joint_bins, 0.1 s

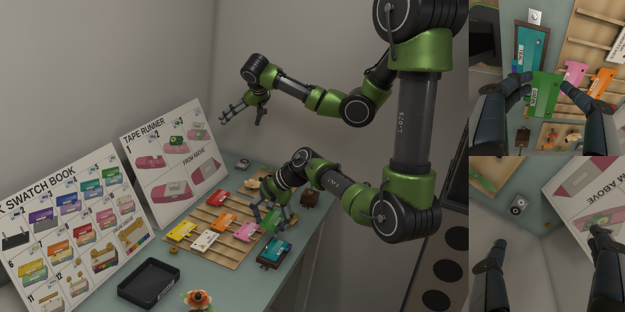R joints -2 15 88 -35 -103 -53, 616 -268 1032, 43 -4 -90, 53 82 22, 126, tips 0 -75 146, 12 74 147, -12 74 147. L joints -40 -21 105 -36 -55 -119, 345 68 903, 7 -4 -100, 99 12 6, 42, tips 0 29 145, 12 -29 146, -12 -31 146. Torso joints 816. Base. Camera -7 1119 1675, 37 -81 -46, -88 -46 9

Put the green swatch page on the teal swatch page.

128 128 128 128 128 128 255 128 128 128 128 128 128 128 128 128 131 124 129 129 128 124 54 128 128 128 128 128 128 128 128 128 128 128 128 128
